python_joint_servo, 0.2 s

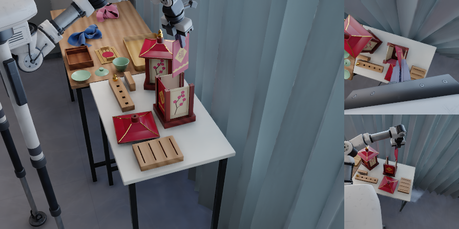R joints 3 117 83 78 82 100 -87, 681 -398 388, 30 1 -95, 8 -100 2, 2. Torso joints 630. Camera -260 -1274 1090, 55 54 -63, 71 -71 1
arm.servo_j([0.055, 2.040, 1.452, 1.369, 1.433, 1.741, -1.524])
arm.gripper.move(0.002)
torso.move(0.630)

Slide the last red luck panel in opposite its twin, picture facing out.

arm.servo_j([0.123, 2.070, 1.523, 1.211, 1.429, 1.821, -1.693])
arm.gripper.move(0.000)
